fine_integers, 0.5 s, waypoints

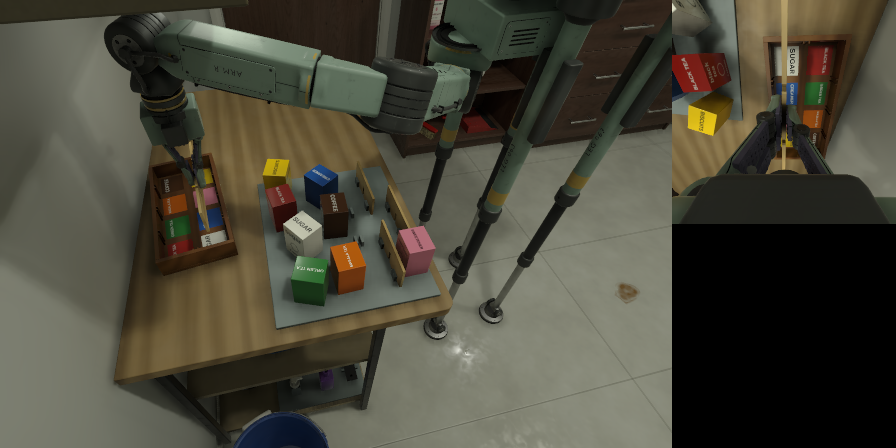R 800 115 952, -1 -1 -100, 100 8 -1, 4. Base. Camera 681 687 1410, -17 -64 -75, -97 26 1
80022,11540,95173,-21293,-23058,200,405,0,0,0

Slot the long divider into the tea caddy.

84101,9826,90676,-21008,-23329,-26,36,-2,15,1
